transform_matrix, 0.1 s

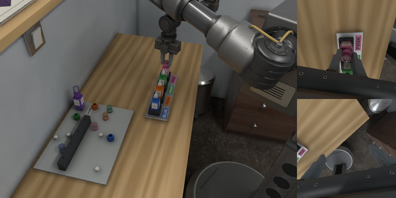R 541 -266 203, 0 0 -100, 0 -100 0, 110. L 546 31 105, 0 0 -100, -97 -25 0, 26. Base. Camera -69 847 815, 48 -55 -68, -73 -68 3
right matrix: 1.000 0.000 -0.001 0.541 0.000 -1.000 0.000 -0.266 -0.001 0.000 -1.000 0.203; gripper: 0.110
left matrix: 0.254 -0.967 0.002 0.546 -0.967 -0.254 -0.002 0.031 0.003 -0.001 -1.000 0.105; gripper: 0.026
base: 0.000 0.000 0.000

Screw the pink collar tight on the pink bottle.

right matrix: 1.000 0.000 0.000 0.541 0.000 -1.000 0.000 -0.265 0.000 0.000 -1.000 0.204
left matrix: -0.255 -0.967 0.000 0.546 -0.967 0.255 -0.003 0.032 0.003 -0.001 -1.000 0.105; gripper: 0.021
